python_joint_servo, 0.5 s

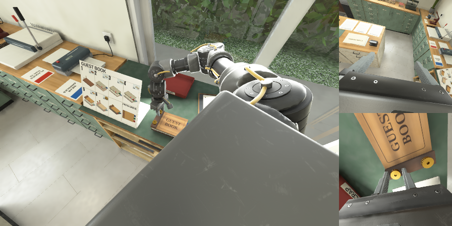R joints 61 47 -86 92 -73 -20 119, 470 -357 64, 0 0 -100, -20 98 0, 35. L joints 40 120 -5 130 -66 -1 -36, 398 563 626, 79 26 -56, 31 -95 0, 110. Torso joints 930. Base. Head -46 56. Camera 99 -51 754, 39 -40 -83, -72 -69 0
right.servo_j([1.060, 0.825, -1.495, 1.600, -1.267, -0.347, 2.083])
right.gripper.move(0.035)
left.servo_j([0.702, 2.100, -0.094, 2.264, -1.146, -0.017, -0.620])
left.gripper.move(0.110)
torso.move(0.930)
base.move(0.000, 0.000, 0.000)
head.move(-0.806, 0.977)

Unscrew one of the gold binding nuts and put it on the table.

right.servo_j([1.055, 0.825, -1.488, 1.600, -1.269, -0.349, 2.219])
right.gripper.move(0.000)
left.servo_j([0.703, 2.100, -0.095, 2.265, -1.146, -0.018, -0.619])
head.move(-0.804, 0.976)
